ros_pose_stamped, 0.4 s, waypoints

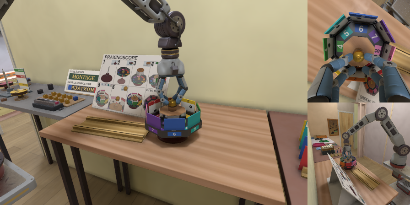R 793 -288 140, 0 -1 -100, -61 79 -1, 24, tips 18 -20 147, 18 20 147, -18 15 146, -18 -15 145. Base. Camera 228 -565 380, 79 49 -37, 51 -86 -5
pose: {position: {x: 0.7926, y: -0.2882, z: 0.1398}, orientation: {x: -0.322, y: 0.947, z: -0.004, w: 0.001}}
gripper: {position: 0.0239}
thumb: {thumb_x: 0.0184, thumb_y: -0.0200, thumb_z: 0.1471}
index: {index_x: 0.0184, index_y: 0.0199, index_z: 0.1467}
middle: {middle_x: -0.0184, middle_y: 0.0153, middle_z: 0.1457}
ring: {ring_x: -0.0184, ring_y: -0.0154, ring_z: 0.1455}
base: {forward: 0.0000, left: 0.0000, turn_left: 0.000}

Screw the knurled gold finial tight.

pose: {position: {x: 0.7955, y: -0.2949, z: 0.1393}, orientation: {x: -0.125, y: 0.992, z: -0.004, w: 0.000}}
gripper: {position: 0.0070}
thumb: {thumb_x: 0.0183, thumb_y: -0.0035, thumb_z: 0.1406}
index: {index_x: 0.0184, index_y: 0.0012, index_z: 0.1389}
middle: {middle_x: -0.0184, middle_y: 0.0002, middle_z: 0.1398}
ring: {ring_x: -0.0184, ring_y: -0.0009, ring_z: 0.1396}
